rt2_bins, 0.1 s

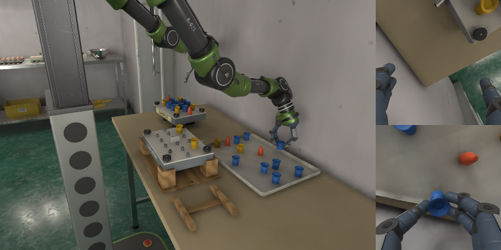R 658 -222 60, -2 7 -100, -34 94 7, 19, tips 0 -20 146, 12 18 146, -12 15 147. L 648 450 193, 0 0 -100, -77 64 1, 126, tips 0 75 145, 12 -74 147, -12 -74 147. Base. Camera -156 -851 535, 46 80 -38, 87 -49 1

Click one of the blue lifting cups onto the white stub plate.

0 117 131 146 128 128 130 255 128 135 125 128 122 126 128 123 126 128 128 128 128 128 128 0 128 128 128 128 128 128 128 128 128 128 128 128
